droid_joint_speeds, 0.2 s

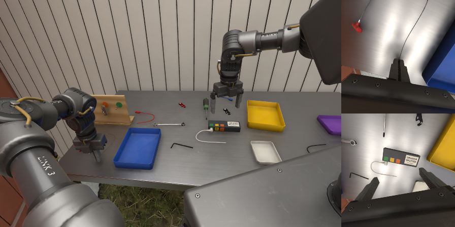R joints 118 13 -122 77 -72 32 151, 608 -179 142, 0 0 -100, 0 -100 0, 110. L joints 107 36 -127 74 -67 20 110, 611 402 23, 2 0 -100, -31 -95 -1, 3. Torso joints 662. Camera 4 214 584, 81 -19 -55, -27 -96 -7

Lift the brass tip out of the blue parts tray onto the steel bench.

[0.00, -0.01, 0.00, -0.01, 0.00, 0.00, 0.00, 0.00, -0.06, -0.01, 0.00, -0.05, 0.03, 0.00, -0.02, 1.00, 0.000]
